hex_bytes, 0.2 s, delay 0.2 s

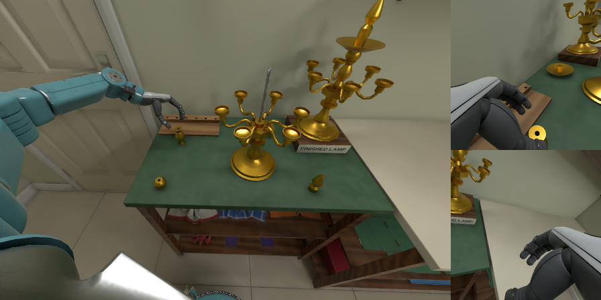R 453 198 102, -9 99 10, 76 0 65, 52, tips 15 13 124, 24 80 125, 6 80 125. L -194 383 527, 47 82 -32, -57 0 -82, 54, tips 15 -12 125, 24 -81 125, 6 -81 125. Base. Camera 492, 0 72 69, 100 0 0

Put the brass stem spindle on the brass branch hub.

80080080080080080074A8008008008008008008008008007DE80280B8057FE7E86F4800800800800800800800800800800800800
